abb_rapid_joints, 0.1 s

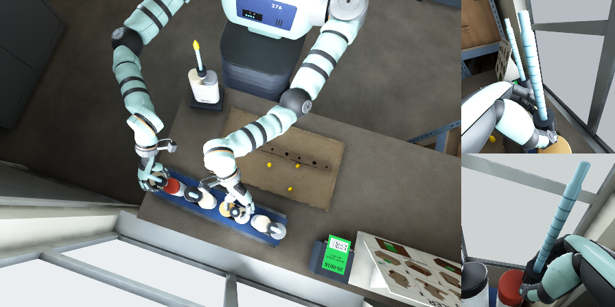R joints 80 44 -51 74 74 -75 97, 706 -138 242, 17 43 -88, 93 -36 0, 35, tips 13 15 104, 18 63 105, 3 63 105. L joints 84 7 -26 46 34 -122 164, 720 102 246, 57 -6 -82, -10 -99 0, 36, tips 13 -15 105, 18 -64 106, 3 -63 105. Torso joints 230. Base. Camera 721 90 1061, -20 -7 -98, -31 95 0
T_ROB_R: MoveAbsJ [79.7,44.2,-51.0,73.6,73.8,-74.8,97.3], vmax, fine, tool0;
T_ROB_R: g_MoveTo 35.5;
T_ROB_R: Set_thumb [12.9,15.2,104.1];
T_ROB_R: Set_index [17.7,63.1,105.2];
T_ROB_R: Set_middle [3.1,63.4,105.1];
T_ROB_L: MoveAbsJ [84.4,7.0,-25.8,45.7,33.5,-121.7,163.6], vmax, fine, tool0;
T_ROB_L: g_MoveTo 36.3;
T_ROB_L: Set_thumb [12.8,-14.8,104.7];
T_ROB_L: Set_index [18.2,-64.1,105.7];
T_ROB_L: Set_middle [3.1,-63.4,104.9];
Set_torso [229.6];
Set_base [0.0,0.0,0.0];

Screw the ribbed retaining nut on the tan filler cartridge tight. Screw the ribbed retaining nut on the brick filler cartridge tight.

T_ROB_R: g_MoveTo 31.9;
T_ROB_R: Set_thumb [12.9,17.2,104.1];
T_ROB_R: Set_index [17.7,60.1,105.2];
T_ROB_R: Set_middle [3.1,60.4,105.1];
T_ROB_L: MoveAbsJ [84.4,6.9,-25.8,45.7,33.6,-121.7,163.6], vmax, fine, tool0;
T_ROB_L: g_MoveTo 31.4;
T_ROB_L: Set_thumb [12.8,-18.8,104.7];
T_ROB_L: Set_index [18.2,-60.0,105.7];
T_ROB_L: Set_middle [3.1,-61.4,105.9];
Set_base [0.0,-0.1,0.0];
